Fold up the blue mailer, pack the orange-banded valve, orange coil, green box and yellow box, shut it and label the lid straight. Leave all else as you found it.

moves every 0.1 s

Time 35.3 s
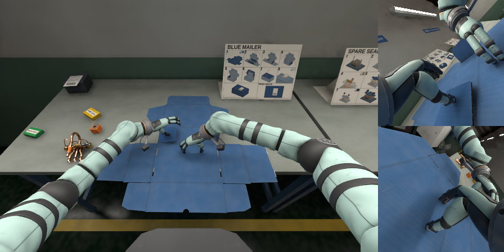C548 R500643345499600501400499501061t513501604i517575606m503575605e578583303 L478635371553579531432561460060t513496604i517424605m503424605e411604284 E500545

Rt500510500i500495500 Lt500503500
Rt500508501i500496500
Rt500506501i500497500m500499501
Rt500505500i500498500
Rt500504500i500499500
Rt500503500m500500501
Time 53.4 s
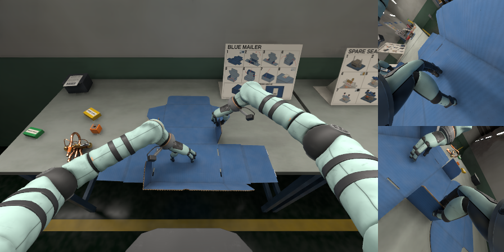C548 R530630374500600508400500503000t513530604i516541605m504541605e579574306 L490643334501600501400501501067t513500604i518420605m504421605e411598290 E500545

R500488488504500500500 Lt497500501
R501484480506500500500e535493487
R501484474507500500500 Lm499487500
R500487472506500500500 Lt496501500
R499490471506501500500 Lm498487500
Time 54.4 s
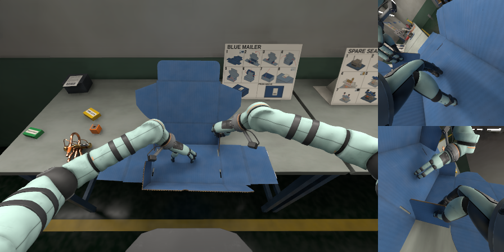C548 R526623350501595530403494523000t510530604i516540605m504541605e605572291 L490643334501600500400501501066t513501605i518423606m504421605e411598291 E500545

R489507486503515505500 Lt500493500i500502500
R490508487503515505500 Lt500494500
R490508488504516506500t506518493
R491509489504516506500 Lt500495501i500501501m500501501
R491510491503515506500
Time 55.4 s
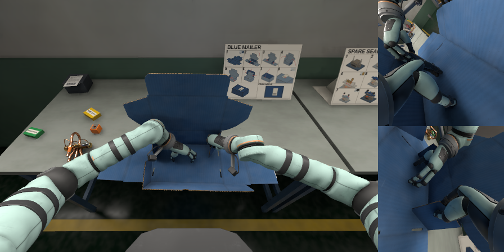C548 R520629343501592539419478554000t511531604i516541605m504541605e603593279 L490644334501600500400501501067t513501604i518422605m504421604e411598291 E500545

Rt507518492i500489495m500491495 Lm500501501
Lt500498501
L498501499t500499501i500498500m500500501
Rt507518493i497490496 L497484499t500503500i500494500m500496501
L497464500500500501500t500509499i500493500m500492501
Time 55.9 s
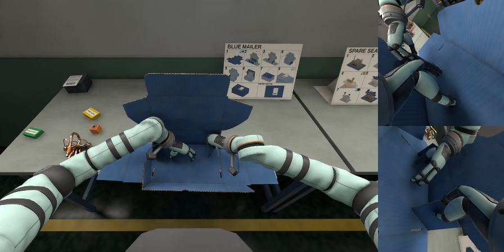C548 R520629342501592539419478554000t512531603i518541605m504541605e603592278 L489639333500600500400500501070t513501605i518418605m504419605e410596291 E500545

L498450499t500510499i500493500m500491500
Ri500487494 L494447498500500499500i500494499
L487448497500499498500
L476457496500496496500
L462470494500493493500m500499500e463493478
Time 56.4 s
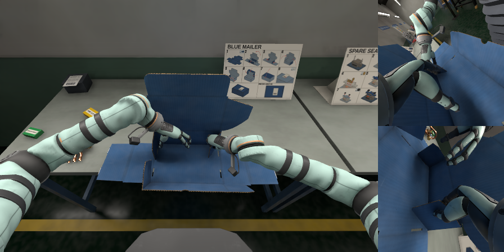C548 R520629342501592539418478554000t512531604i516541605m504541605e603592278 L481614332504600502400504497081t513510603i518411604m504411605e399584294 E500545

L451481492500491490500
L447488491501490489500
L446492491501490490500
L447494491501490490500
L448498490501490490500
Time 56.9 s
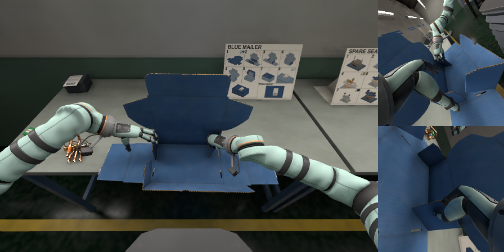C548 R520629342501592539418478554000t512531604i516541605m504541605e604592278 L454609328524597507405524479081t513510603i518411604m504410605e377583270 E500545

L448504488501490491500e478502447
L449511486502491492500
L452518484502492492500
L454523483502493493500
L456525482503493495500
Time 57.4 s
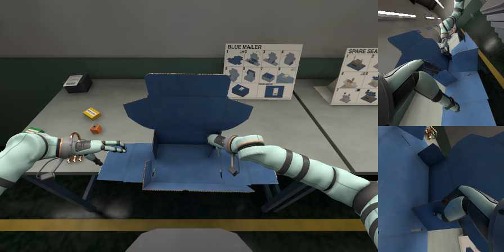C548 R521629343501592539418478554000t512531604i516541605m504541605e604592278 L428617321537592515414540467081t513510603i518411604m504410605e370586242 E500545

L457526482503493495500
L457527482502494495500
L457527482502494495500
L458527482502493495500
L458527482503493495500
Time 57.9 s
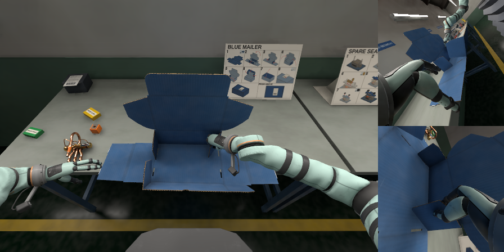C548 R521629343501592539418478554000t512531604i516541605m504541605e604592278 L404632312544586525424550459081t513510603i518411604m504410605e374593225 E500545

L457526482503493495500
L463530485502494495500
L475537489501495496500e517522505
L491541495501497498500e520525510
L507540501e519522513
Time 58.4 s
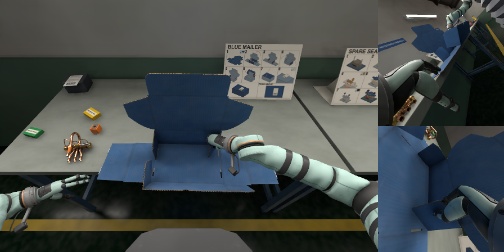C548 R521629343501592539418478554000t512531604i516541605m504541605e604592278 L392651307549581532432558455081t513510603i518411604m504410605e383603224 E500545

L519529507
L526513511
L525491511499500502500
L518468507499500502500
R502502500 L513454503499500502500
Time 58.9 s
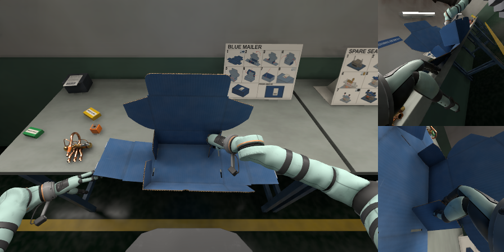C548 R521629343501592539418478554000t512531604i516541605m504541605e604592278 L402649312546583531431556455081t513510603i518411604m503410605e386606225 E500545

R502500501 L513449503498500502500
R502497502 L516448504498500502500
R501495503 L520450506499500503500
R501496502 L525453507499500503500
R501497500 L531456506499500502500
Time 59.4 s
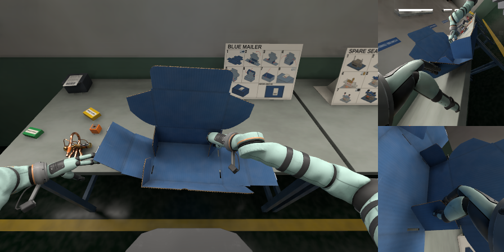C548 R521628344501592538419479554000t513531604i516541605m504541605e604591279 L413623315541587528428550452081t513510603i518411604m503411605e377596221 E500545

L536459504498500502500
L540464501498500502500m500499499e485480512
L543469499499501502500
L546474498499501502500
R500501498 L547480498499500502500
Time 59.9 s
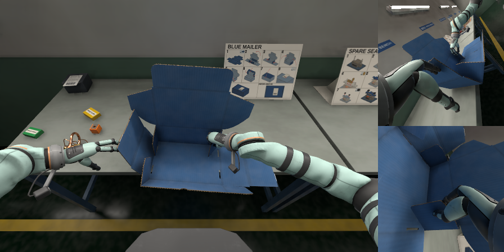C548 R521628344502592538419479554000t513531604i516541605m504541605e604591279 L436606315536590525425544450081t513510603i517412605m503410605e369585229 E500545

R500503498t506517494 L544486498499500502500i501498499
R501505497 L532492498m500501501
R501507497 L515496499i501498499
R502507498 Li501496499
hold
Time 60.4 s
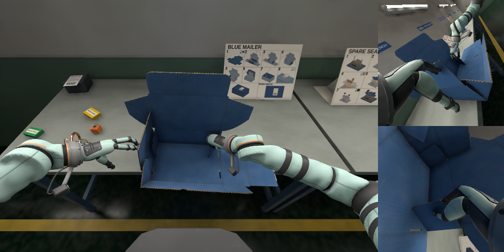C548 R520629343501592539418479554000t513531604i516541605m504541605e604593279 L446603315535591524424543450081t513510603i518413605m504411605e369584238 E500545

Li501495498
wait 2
Li500497499
hold
L503498500
Li500499500
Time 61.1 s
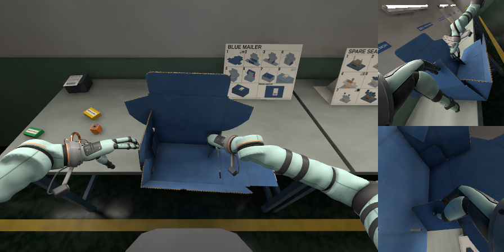C548 R520629343501592539418479554000t513531604i516541605m504541605e604593279 L447603315535590524424543450081t513510603i518409604m504411606e369584238 E500545

hold
Li501500500
Li501500500
L503499499498500500500
L512501498492500495500
L520503497485500489500i500499500
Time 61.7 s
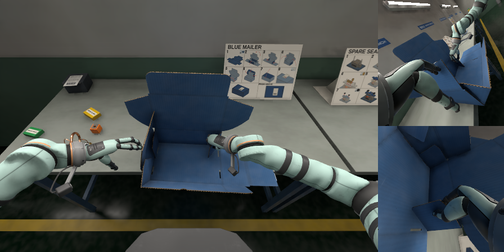C548 R520629343501592539418479554000t513531604i516541605m504541605e604593279 L450604314540590517427543447081t513510603i518411604m504411606e369584240 E500545

L523505494483499486500
Rt504517493 L523508491484497486500
L521510489486491488500e510519491
L519510488489485491500e513522482
L518509487492483492500e518527476
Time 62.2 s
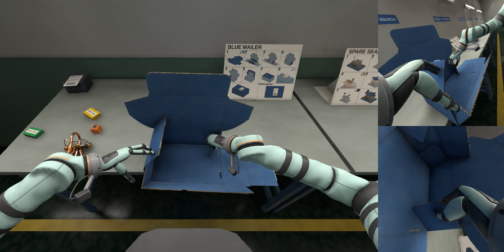C548 R521629343501592538418479554000t513531604i516541605m504541605e604593279 L461609309559580503448541425081t513510603i518409603m503410605e374593238 E500545

L518510488493482492500i501502501e527535469
L518516490499482492500e540540458
L516521493506484494500
L513521500508493498500i500501500
L510517508508503502500m500504501
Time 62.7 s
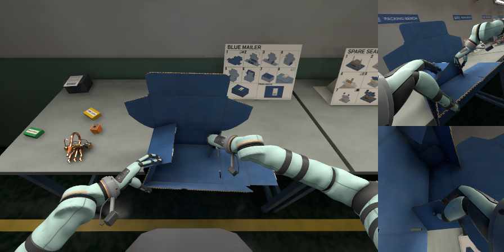C548 R520629343501592539418478554000t513531604i516541605m504541605e603593279 L469618307566572521471550418081t513510603i518411604m504408605e391610221 E500545

L506509516504512505500m500505501
L503502522499517509500
L502499526499514514500
L503498526500507517500
L504499520501502520500m499503500
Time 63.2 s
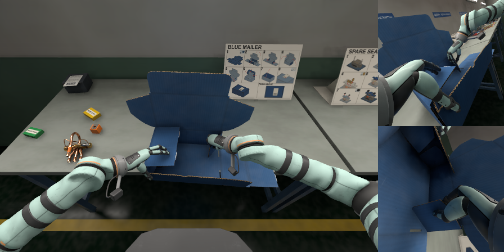C548 R521629343501592538419479554000t513531604i516541605m504541605e604592278 L471620317551585510445541427081t514511603i518411604m504411605e383603244 E500545

L504501513500499522500
L504503507499498522500t498499500m498501500
L504505504498498522500
L502508502495500522500m499500501
L500508501493502521500
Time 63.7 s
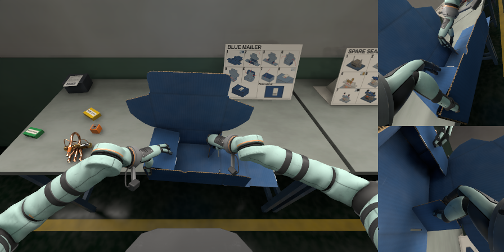C548 R520629343501592539419479554000t513531604i516541605m504541605e603593279 L471623320513599507435513425081t513511603i518411604m503412605e388603262 E500545

L497506496494509516500m500500501e502489525
L495504491496517510500t499499500
Rt504516494 L494502488498521505500
L493500487498523502500
L493499488498523501500
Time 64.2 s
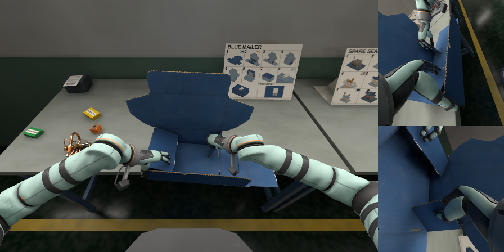C548 R520629343501592539418479554000t513531604i516541605m504541605e604592278 L467625315500600501413500451081t512510603i518411604m503409605e385596269 E500545

R501503500 L494499492498523501500t501500500
L496498501498523502500t501501500m501502500e499488513
L498496512498522504500e506489522
L499497522499519502500m501502500
L500499529499517499500m500502500
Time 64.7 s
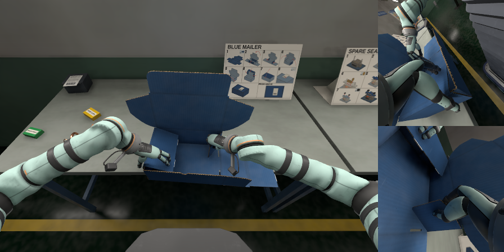C548 R520629343501592538419479554000t513531604i516541605m504541605e603592278 L465624321497600500401497490081t513511603i518411604m504411605e385589277 E500545

L500500530500516498500
L500500528501514497500
L500500518500508498500
Lm499501500
hold
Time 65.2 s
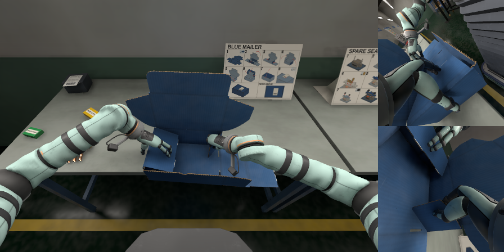C548 R520629342501592538419479554000t513531604i516541605m504541605e603592278 L465625330500600499400500507081t513511603i518411604m504411605e391588284 E500545

hold
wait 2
L499500500m499500500
L498500500m499500501
hold
hold
